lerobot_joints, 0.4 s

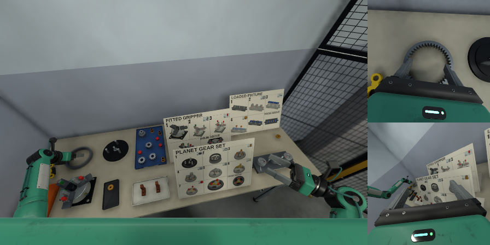R joints -30 18 36 124 -69 72 -47, 365 -340 330, 61 79 -10, 69 -58 -43, 110. L joints 8 34 22 62 47 -58 141, 549 693 54, 53 1 -85, 1 -100 -1, 84. Torso joints 903. Base. Camera 132 1 832, 67 0 -75, 0 -100 0
{"right_j1.pos": -30.2, "right_j2.pos": 18.3, "right_j3.pos": 36.4, "right_j4.pos": 124.3, "right_j5.pos": -68.6, "right_j6.pos": 72.2, "right_j7.pos": -46.7, "right_grip.pos": 100, "left_j1.pos": 7.9, "left_j2.pos": 34.2, "left_j3.pos": 22.4, "left_j4.pos": 61.7, "left_j5.pos": 46.8, "left_j6.pos": -58.0, "left_j7.pos": 141.2, "left_grip.pos": 77, "t1.pos": 903.1, "forward.pos": 0.0, "left.pos": 0.0, "turn_left.pos": 0.0}

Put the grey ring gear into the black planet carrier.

{"right_j1.pos": -30.2, "right_j2.pos": 18.3, "right_j3.pos": 36.4, "right_j4.pos": 124.3, "right_j5.pos": -68.6, "right_j6.pos": 72.2, "right_j7.pos": -46.7, "right_grip.pos": 100, "left_j1.pos": 7.7, "left_j2.pos": 34.1, "left_j3.pos": 22.5, "left_j4.pos": 61.9, "left_j5.pos": 46.9, "left_j6.pos": -58.0, "left_j7.pos": 141.3, "left_grip.pos": 77, "t1.pos": 903.1, "forward.pos": 0.1, "left.pos": 0.0, "turn_left.pos": 0.0}
